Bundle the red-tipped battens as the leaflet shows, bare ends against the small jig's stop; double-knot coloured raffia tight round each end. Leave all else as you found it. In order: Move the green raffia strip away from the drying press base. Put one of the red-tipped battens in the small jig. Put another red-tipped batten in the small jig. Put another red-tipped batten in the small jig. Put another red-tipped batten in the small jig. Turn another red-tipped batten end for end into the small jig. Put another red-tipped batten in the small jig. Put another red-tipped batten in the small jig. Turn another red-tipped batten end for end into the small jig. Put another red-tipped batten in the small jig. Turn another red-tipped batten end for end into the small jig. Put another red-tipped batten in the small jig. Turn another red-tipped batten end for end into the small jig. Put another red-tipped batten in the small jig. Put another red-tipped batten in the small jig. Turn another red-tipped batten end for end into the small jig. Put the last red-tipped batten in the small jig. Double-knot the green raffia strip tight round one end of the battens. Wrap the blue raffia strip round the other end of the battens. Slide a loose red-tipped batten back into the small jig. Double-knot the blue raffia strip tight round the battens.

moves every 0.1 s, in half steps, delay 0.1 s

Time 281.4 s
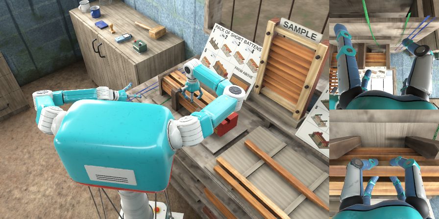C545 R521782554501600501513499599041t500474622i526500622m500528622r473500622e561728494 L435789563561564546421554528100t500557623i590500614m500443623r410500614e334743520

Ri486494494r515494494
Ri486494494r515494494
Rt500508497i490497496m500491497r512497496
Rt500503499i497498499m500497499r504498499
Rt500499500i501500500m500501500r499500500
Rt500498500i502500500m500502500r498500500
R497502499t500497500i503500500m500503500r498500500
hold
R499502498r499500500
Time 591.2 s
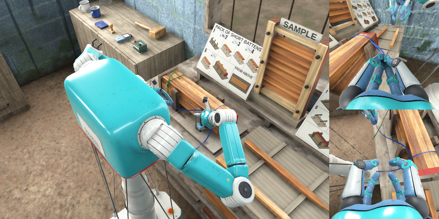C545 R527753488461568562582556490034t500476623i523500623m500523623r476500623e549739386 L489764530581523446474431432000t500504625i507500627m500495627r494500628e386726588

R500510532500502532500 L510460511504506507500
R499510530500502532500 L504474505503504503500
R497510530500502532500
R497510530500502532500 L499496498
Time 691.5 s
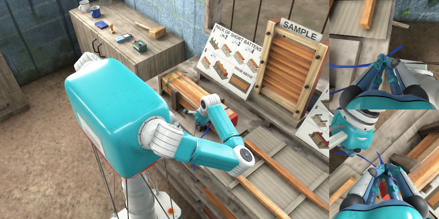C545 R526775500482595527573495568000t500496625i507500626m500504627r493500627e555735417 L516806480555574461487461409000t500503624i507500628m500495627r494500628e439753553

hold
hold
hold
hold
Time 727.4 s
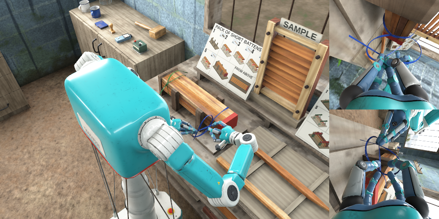C545 R543777491436533570530427562026t500480623i520500623m500519623r480500623e539752392 L518787498594534494520463591000t500503624i507500628m500495627r493500628e435749563

R507520515508496498500
R503512510
R501504502500500500500
hold
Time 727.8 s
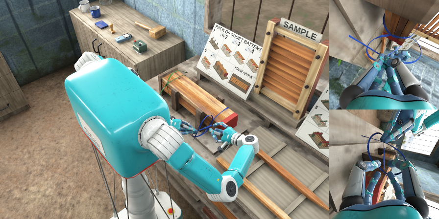C545 R544781493435530569527424559026t500480623i520500623m500519623r480500623e538753397 L518787498594534494520463591000t500503624i507500628m500495627r493500628e435749563

hold
R490500507
R482506514
R478508516
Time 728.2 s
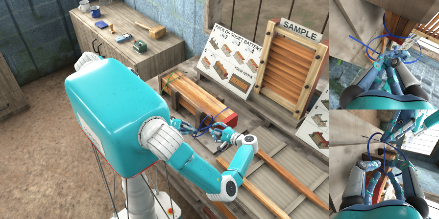C545 R543782494434530569527424559026t500480623i520500623m500519623r480500623e538754398 L518787498594534494520463591000t500503624i507500628m500495627r493500628e435749563

R478506516
R478506517
R478506517
R479506519
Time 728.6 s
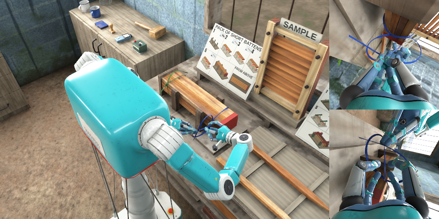C545 R538784498435530569527424559026t500480623i520500623m500519623r480500623e536755400 L518787498594534494520463591000t500503624i507500628m500495627r493500628e435749563

R481506519
R489502510
hold
hold
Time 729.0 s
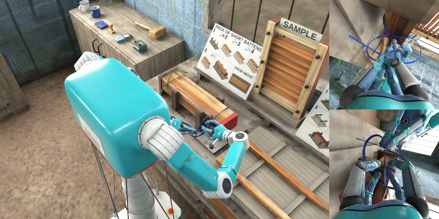C545 R535785501435530569527424559026t500480623i520500623m500519623r480500623e535757402 L518787498594534494520463591000t500503624i507500628m500495627r493500628e435749563

hold
R500498500t500505500i496500500m500495500r504500500
hold
Rt500505500i495500500m500495500
Rt500505500i495500500m500495500r504500500
Rt500505500i495500500m500495500r504500500
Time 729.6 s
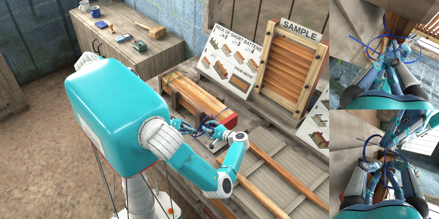C545 R535785501435530569527424559018t500484623i517500623m500516623r483500623e535757403 L518787498594534494520463591000t500503624i507500628m500495627r493500628e435749563

Rt500505500i495500500m500495500r504500500
Rt500505500i495500500m500494500r504500500
Rt500505500i495500500m500494500r504500500
Rt500505500i494500500m500494500r504500501
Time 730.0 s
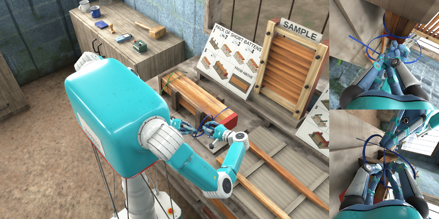C545 R535785501435530569527424559007t500490623i511500623m500510624r487500623e535757403 L518787498594534494520463591000t500503624i507500628m500495627r493500628e435749563

Rt500506499i494500499m500493500r505500500
Rt500507499i492500499m500492501r505500500
Rt500508499i491500501m500492500r506500499
Rt500503498i490500500r507500499
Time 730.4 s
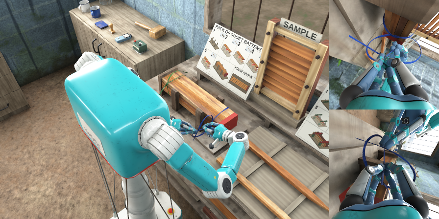C545 R535785501434530569527424559000t500493625i509500625m500506626r490500624e535757403 L518787498594534494520463591000t500503624i507500628m500495627r493500628e435749563

Ri489500498r509500501
Rr510500500
Rt500506497i490500496r511500498
Rt500512494i481500491m500484492r516500488
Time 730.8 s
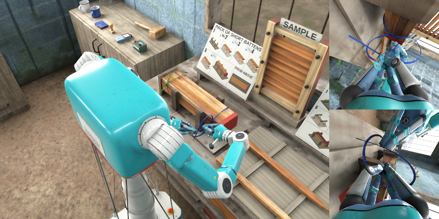C545 R535785501434530569527424559000t500493625i508500628m500505627r491500628e535757403 L518787498594534494520463591000t500503624i507500628m500495627r493500628e435749563

Rt500518490i471500483m500475484r524500480
Rt500520487i467500478m500469479r528500476
Rr528500478
Rm500470480r527500480
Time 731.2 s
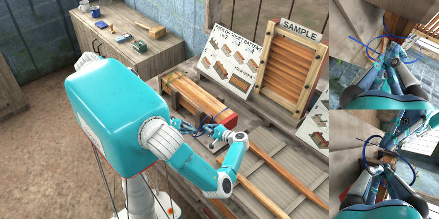C545 R535785501434530569527424559000t500495624i506500628m500504627r493500626e535757403 L519787498594534494520463591000t500503624i507500628m500495627r493500628e435749563

Rt500517489
hold
hold
Ri467500479
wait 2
Lt500486491i472500484m500526485r527500485
Lt500498496i487500492m500510493r512500492
Lt500512498i507500497m500490498r494500495
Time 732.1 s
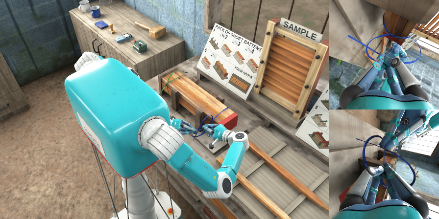C545 R535785501434530569527424559000t500497623i506500628m500504627r493500625e535757403 L519787498594534494520463591000t500503624i507500628m500495627r493500628e435749563

Lt500516500i516500497m500484498r487500495
Lt500517500i518500496m500479497r488500496
Lt500509501i512500495m500485496
Li504500498m500495498r495500500
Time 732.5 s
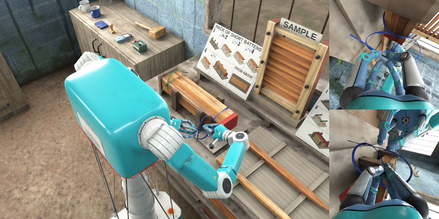C545 R535785501435530569527424559000t500497623i506500628m500504627r493500625e535757403 L518788498594534494520463591024t500518623i520500624m500481624r483500623e435749563

Li499500499
Li498500501m500502501
hold
hold
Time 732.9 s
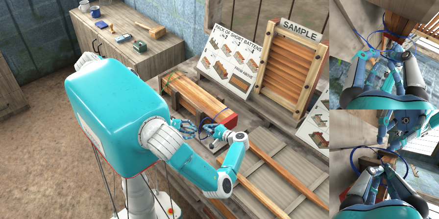C545 R535785501435530569527424559000t500497623i506500628m500504627r493500625e535757403 L518788498594534494520463591027t500520623i521500623m500479623r480500623e435749563

hold
hold
L491494499
L481490500
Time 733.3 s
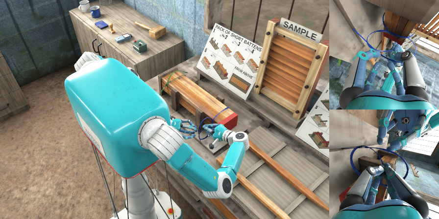C545 R535785501435530569527424559000t500497623i506500628m500504627r493500625e535757403 L518787498594534494520463591027t500520623i520500623m500480623r480500623e435749563

L473490502
L471488501
L469490502
L469494502504502501500
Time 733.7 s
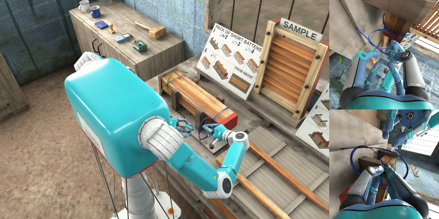C545 R535785501435530569527424559000t500497623i506500628m500504627r493500625e535757403 L513785499594534494520463591027t500520623i520500623m500480623r480500623e432749565

L472504505509506501500
L477512507513510502500e498484520
L482518510516514503500
L484522509516514505500
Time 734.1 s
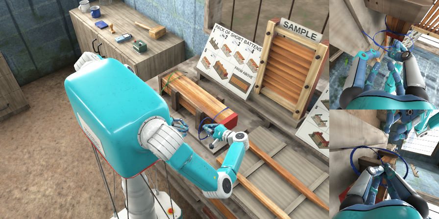C545 R535785501435530569527424559000t500497623i506500628m500504627r493500625e535757403 L508787500593536492524458588027t500520623i520500623m500480623r480500623e430747568

L482524510516514505500
L484522509516514505500
L491512505
L497502503504502501500
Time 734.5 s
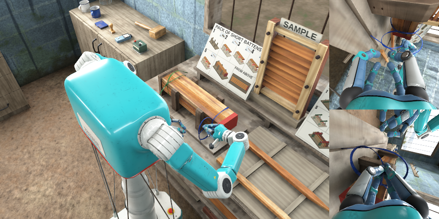C545 R535785501435530569527424559000t500497623i506500628m500504627r493500625e535757403 L504793502590541486535448578027t500520623i520500623m500480623r480500623e430744571

hold
hold
R499490492501502502500 L508502493506500504500
R500484485501504504500 L515510489511498509500
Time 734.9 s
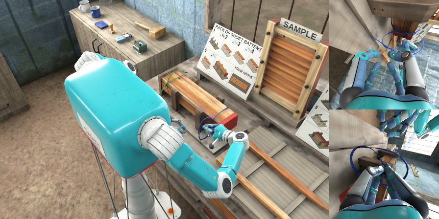C545 R535785501435530569527424559000t500497623i506500628m500504627r493500625e535757403 L504793502590541487536447577027t500520623i520500623m500480623r480500623e430743572

R501482483502504506500 L519512488514498510500
R500480485502504506500 L519510488514498510500
R496480489500504506500 L518510490514498512500
R497478490500502506500e503494482 L515510489514498510500
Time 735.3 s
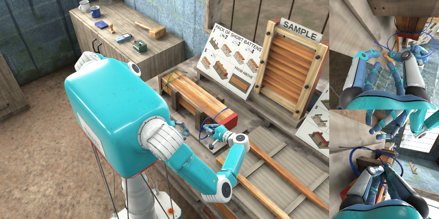C545 R535782498436527571531424557000t500497623i506500628m500504627r493500625e534757398 L508796500587548492538443573027t500520623i520500623m500480623r480500623e437743568

R497476490502502506500 L510506493508498506500
R496480493501502504500
R494486496
hold
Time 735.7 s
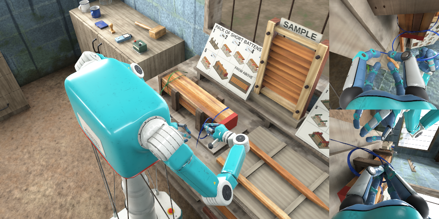C545 R535778496436524573536425556000t500497623i506500628m500504627r493500625e534756395 L510798499585553496541440569027t500520623i520500623m500480623r480500623e441743565

hold
hold
hold
hold
hold
